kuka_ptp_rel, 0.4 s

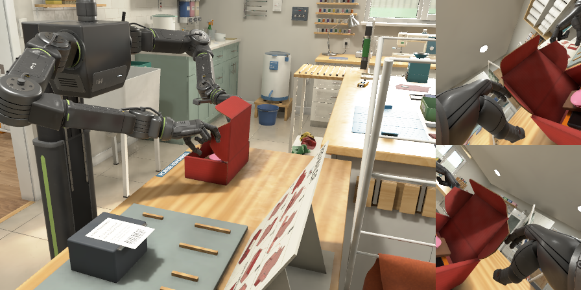R joints 62 66 -87 115 -20 -18 100, 550 -167 145, 50 38 -78, 70 37 62, 50, tips 13 8 104, 20 71 106, 5 71 105, -9 33 55, -18 33 50. L joints 86 60 -120 118 -40 -36 123, 539 142 138, 57 -34 -75, -65 37 -66, 59, tips 12 -4 104, 20 -75 105, 5 -76 105, -8 -33 55, -18 -32 50. Torso joints 759. Base. Camera 942 -1160 535, -32 88 -34, 94 35 2

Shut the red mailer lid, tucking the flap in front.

R: PTP_REL {A1 31.82, A2 -4.73, A3 -31.93, A4 -9.50, A5 28.23, A6 16.70, A7 -0.50}
R: GRIP(42.6)
R: SET_thumb({thumb_x -0.1, thumb_y 8.2, thumb_z 0.0})
R: SET_index({index_x 0.1, index_y -6.3, index_z 0.1})
R: SET_middle({middle_x 0.0, middle_y -7.9, middle_z 0.1})
R: SET_ring({ring_x 0.1, ring_y 0.2, ring_z 0.2})
R: SET_little({little_x 0.6, little_y 0.2, little_z -1.0})
L: PTP_REL {A1 7.31, A2 2.10, A3 0.37, A4 -7.17, A5 12.04, A6 22.74, A7 6.13}
L: GRIP(40.3)
L: SET_thumb({thumb_x 0.1, thumb_y -1.0, thumb_z 0.1})
L: SET_index({index_x -0.1, index_y 3.2, index_z 0.0})
L: SET_middle({middle_x 0.0, middle_y 2.6, middle_z 0.1})
L: SET_ring({ring_x 0.0, ring_y -1.0, ring_z -0.2})
L: SET_little({little_x -0.3, little_y 0.0, little_z 1.6})
